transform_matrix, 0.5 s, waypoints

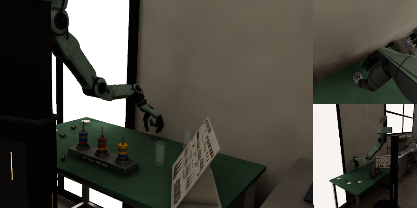R 705 -274 58, 0 0 -100, 17 -98 0, 40, tips 19 26 149, 31 86 150, 9 85 150, -13 48 80. Base. Camera -1137 -816 660, 94 27 -23, 29 -96 5
matrix: 0.985 0.173 -0.003 0.705 0.173 -0.985 0.001 -0.274 -0.003 -0.001 -1.000 0.058; gripper: 0.040; thumb: 0.019 0.026 0.149; index: 0.031 0.086 0.150; middle: 0.009 0.085 0.150; ring: -0.013 0.048 0.080
base: 0.000 0.000 0.000

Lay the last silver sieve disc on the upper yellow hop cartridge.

matrix: 0.985 0.174 0.002 0.704 0.174 -0.985 -0.003 -0.274 0.001 0.003 -1.000 0.052; middle: 0.008 0.086 0.150
